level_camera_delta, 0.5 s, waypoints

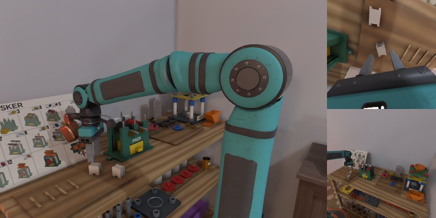R -255 380 761, 1 100 0, -13 0 -99, 45. Base. Camera 464, 0 26 97, 100 0 0

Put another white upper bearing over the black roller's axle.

R501534501500500500500 B500500500
